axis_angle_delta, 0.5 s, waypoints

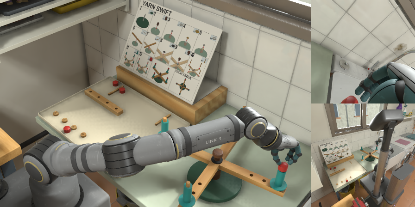R 526 -437 207, 12 -7 -99, 83 -54 14, 15, tips 13 26 104, 18 53 105, 3 53 105. Base. Camera -265 -717 991, 57 56 -61, 70 -72 0

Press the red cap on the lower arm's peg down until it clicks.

position: 0.1 -0.4 -0.9; rotation: 0.95 0.32 -0.01 2.3; gripper: 0.2; thumb: 0.0 0.1 0.0; index: 0.0 -0.2 0.0; middle: 0.0 -0.3 0.0
base: 0.0 0.0 0.0
